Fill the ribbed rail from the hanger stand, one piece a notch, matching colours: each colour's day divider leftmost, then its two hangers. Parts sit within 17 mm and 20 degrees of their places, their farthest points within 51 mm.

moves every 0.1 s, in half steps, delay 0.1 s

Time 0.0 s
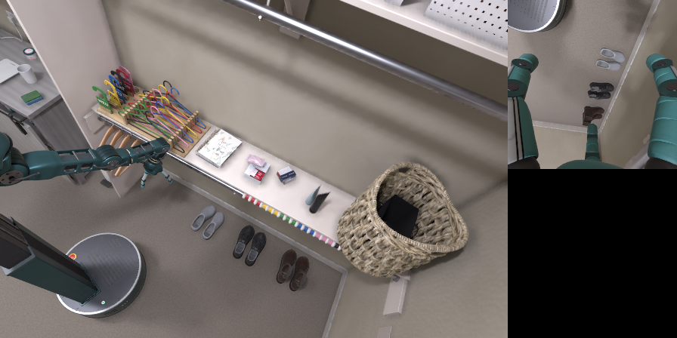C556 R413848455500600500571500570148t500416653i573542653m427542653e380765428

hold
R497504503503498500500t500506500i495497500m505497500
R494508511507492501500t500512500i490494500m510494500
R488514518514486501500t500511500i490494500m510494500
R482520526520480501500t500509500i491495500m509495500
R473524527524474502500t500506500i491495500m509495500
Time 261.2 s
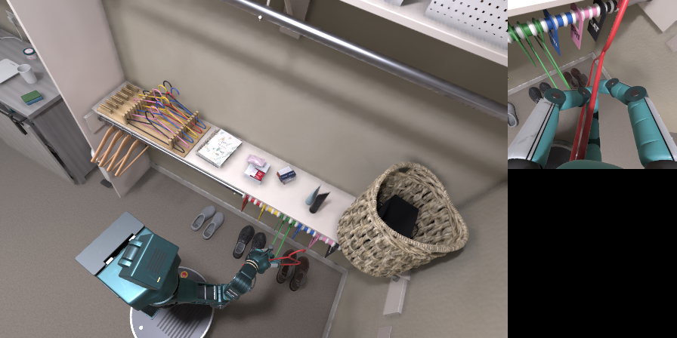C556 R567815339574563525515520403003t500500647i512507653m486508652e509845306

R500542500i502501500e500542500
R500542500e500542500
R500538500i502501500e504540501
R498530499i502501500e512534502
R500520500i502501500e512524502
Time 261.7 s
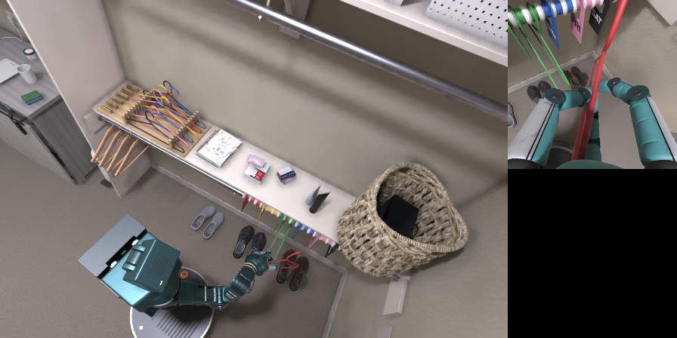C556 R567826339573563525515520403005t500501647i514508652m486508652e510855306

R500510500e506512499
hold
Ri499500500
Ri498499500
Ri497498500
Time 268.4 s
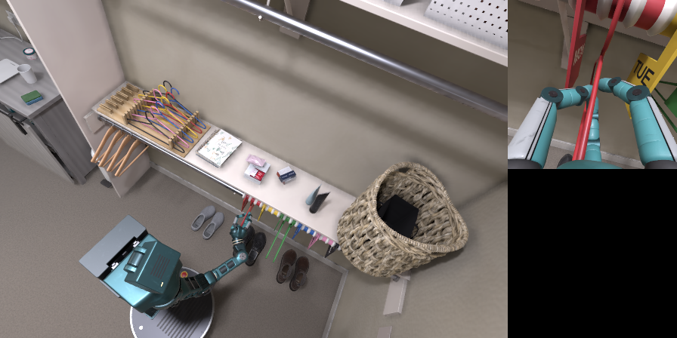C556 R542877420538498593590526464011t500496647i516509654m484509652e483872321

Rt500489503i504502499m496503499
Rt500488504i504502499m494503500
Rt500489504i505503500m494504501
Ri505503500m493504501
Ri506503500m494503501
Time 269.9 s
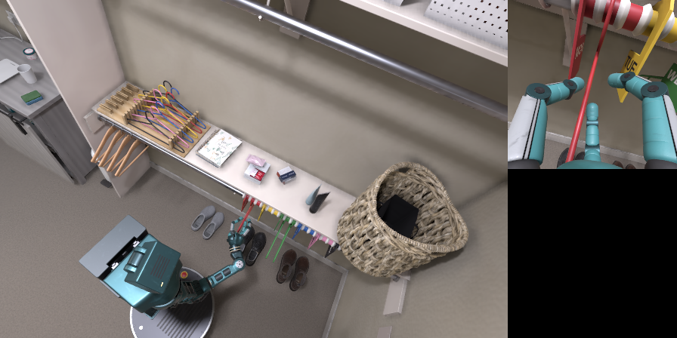C556 R538875407538499593590526464041t500478652i528516652m472516653e475876313

R466462434489506504500
R481466457481510511500
R497470475476514514500
R504470483472516516500
R503470484472518516500
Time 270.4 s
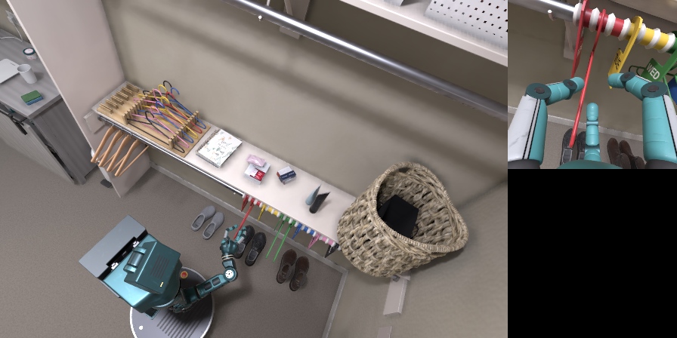C556 R531866393543513589585526455041t500478652i528516652m472516653e463878305

R501470486473520517500
R501470486475520518500
R500472487475522518500
R500474490475524518500
R502476494478524518500
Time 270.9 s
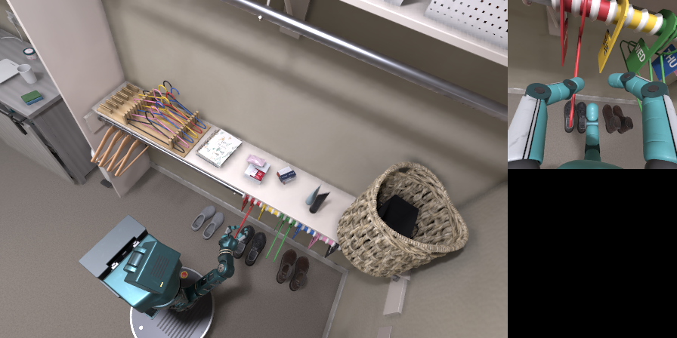C556 R532860388554540574572524435041t500478652i528516652m472516653e466878307

R504478495479526519500
R507480501479526519500
R508482506482528519500
R510484513483526517500
R510488516486524517500
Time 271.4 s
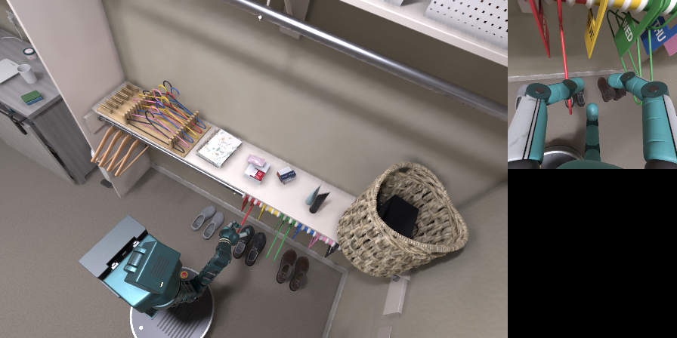C556 R533855387560561551551520416041t500478652i528516652m472516653e476875317

R510488516490520512500
R506492512494514508500
hold
hold
hold
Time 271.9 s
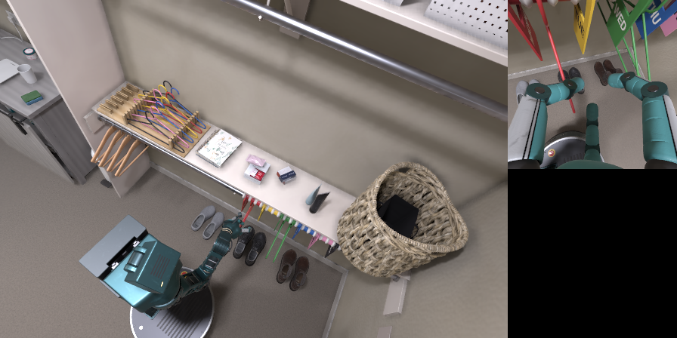C556 R535853390560571537536517408041t500478652i528516652m472516653e482871327

R500496500
R500490500e500492500
R500482500e500482500
R500474500e498472499
R500466500e498464499
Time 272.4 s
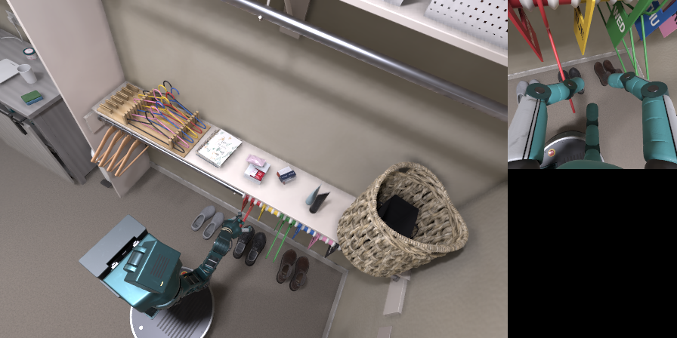C556 R535851390560571537536517408041t500478652i528516652m472516653e482869327

R500456500e500458500
R500448500e505452504
R500444500e508450506
R500450500e503454503
R500454500e502456501
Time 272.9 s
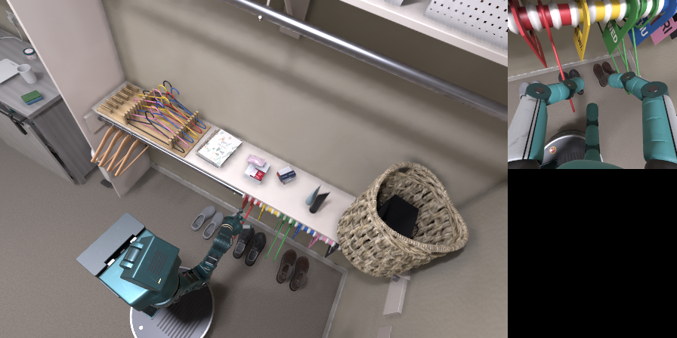C556 R535840390560571537536517408041t500478652i528516652m472516653e483858328

R500458500e498458499
R500458500e498458499
R500456500e500456500
R500454500e502456501
R500456500e500456500
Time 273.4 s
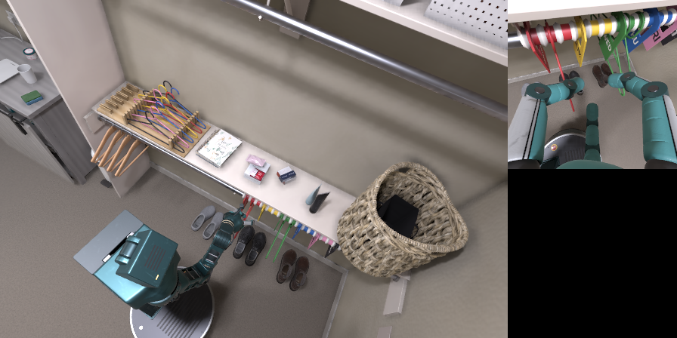C556 R535827390560571537536517408041t500478652i528516652m472516653e483846328

R500456500e500456500
R500458500e498458499
R500458500e498458499
R500458500e498458499
R500458500e498458499
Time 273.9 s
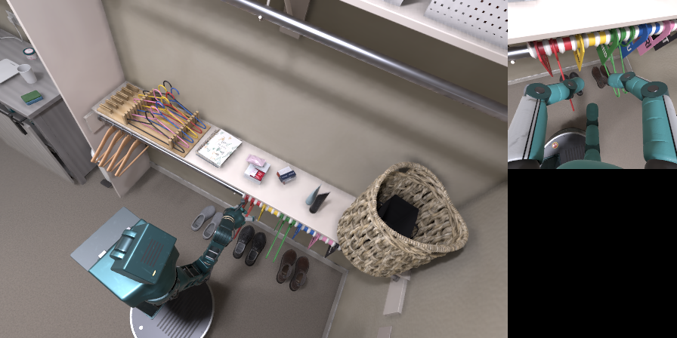C556 R535817390560571537536517408041t500478652i528516652m472516653e483835328

R500456500e500456500
R498456499e500456500
R500454500e500456500
R500458500e498456499
R500456500e500456500
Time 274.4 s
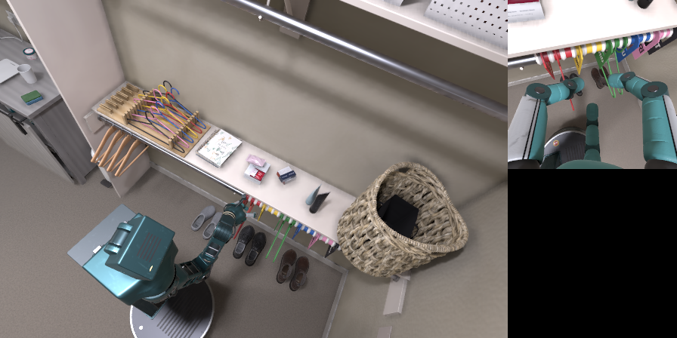C556 R535805390560571537536517408041t500478652i528516652m472516653e483824328

R500458500e498458499
R500456500e500456500
R500456500e500456500
R500454500e500456500
R500458500e498458499
